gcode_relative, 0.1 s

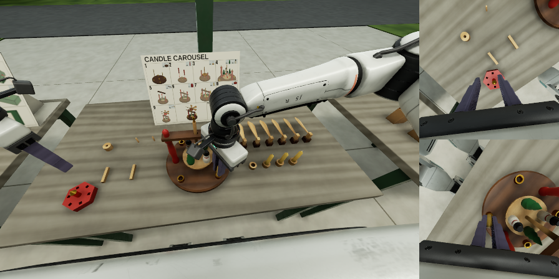R 350 -58 76, 0 1 -100, 87 50 0, 12. L 381 400 148, 0 0 -100, -49 -87 0, 46. Base. Head -6 52. Camera 145 -7 501, 62 -6 -78, -10 -100 0

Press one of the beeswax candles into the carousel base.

T1 G91 G1 X0.0 Y0.0 Z0.0 A0.0 B0.0 C0.0 S24.4
